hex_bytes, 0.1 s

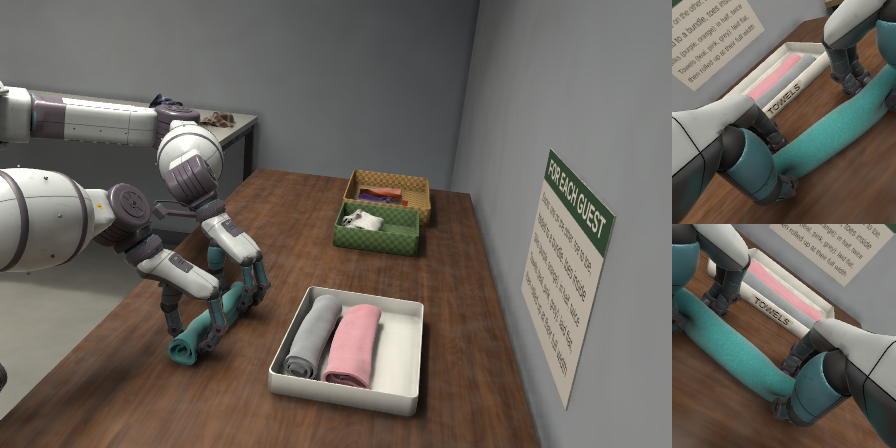R -198 575 972, 5 100 -2, 99 -5 -12, 22, tips 21 37 154, 30 80 155, 5 79 155. L -148 574 1131, 5 100 -2, -90 5 42, 25, tips 22 -34 153, 30 -79 155, 5 -80 155. Base. Camera 1402, 3 33 94, 100 -9 0

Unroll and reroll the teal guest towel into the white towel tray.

800800800800800800DE98068257EE8007F27F48067F37EF800800800800800800CE28008008008008137FD8008127FA800800800
